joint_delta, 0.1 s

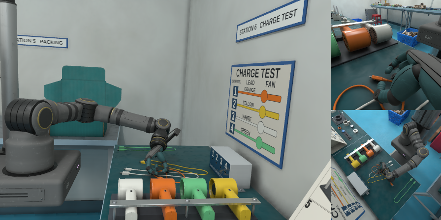R joints -70 91 -80 83 -146 -87 -23, 466 19 16, 35 -60 -72, -86 -52 2, 11, tips 15 22 91, 14 56 92, 6 36 62. Torso joints 447. Base. Camera 345 -799 356, 15 98 -14, 99 -14 5

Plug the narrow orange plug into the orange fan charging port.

R490533495513497516448499t500500500i500500500m500501500 T499 B500500500
